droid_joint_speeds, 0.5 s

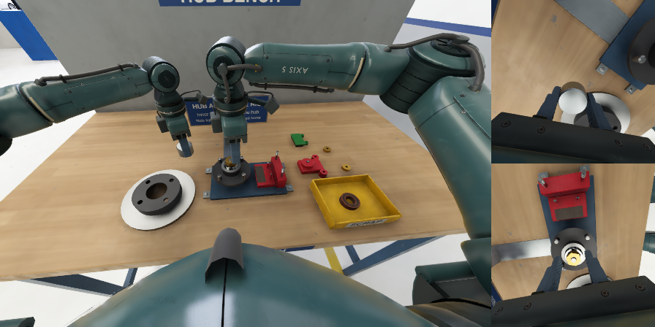R joints 103 16 -92 94 -79 91 162, 429 -6 122, 1 -1 -100, -99 -10 -1, 41. L joints 95 32 -92 87 94 -91 -14, 512 145 78, 0 1 -100, -93 -36 -1, 45. Torso joints 341. Base. Head -5 46. Camera 109 -7 410, 69 -6 -72, -9 -100 0

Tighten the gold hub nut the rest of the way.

[0.04, 0.64, 0.04, 0.42, 0.02, 0.09, -0.25, 0.63, 0.16, -0.36, 0.11, 0.18, 0.18, -0.11, 0.93, 0.69, 0.006, 0.000, 0.000, 0.000, 0.00, 0.00]
